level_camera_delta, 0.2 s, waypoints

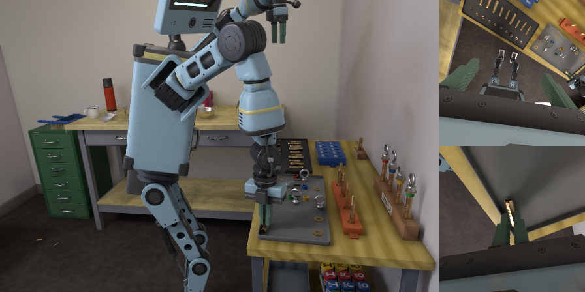R 109 523 852, 0 100 0, 89 0 -45, 9. L 239 22 1392, 1 100 0, 10 0 -99, 110. Base. Camera 558, -2 31 95, 100 6 0

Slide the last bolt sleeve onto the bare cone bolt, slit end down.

R500508500500500500501 L500500500 B500500500
